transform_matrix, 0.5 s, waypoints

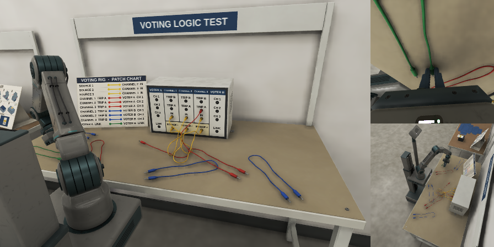R 341 336 15, -6 -49 -87, 99 -13 0, 10. Base. Camera -413 -493 544, 88 28 -39, 29 -96 -4
matrix: 0.108 0.992 -0.065 0.341 0.861 -0.126 -0.492 0.336 -0.496 -0.003 -0.868 0.015; gripper: 0.010
base: 0.000 0.000 0.000

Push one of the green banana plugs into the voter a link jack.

matrix: 0.104 0.992 -0.067 0.352 0.861 -0.124 -0.493 0.323 -0.497 -0.006 -0.868 0.057; gripper: 0.000
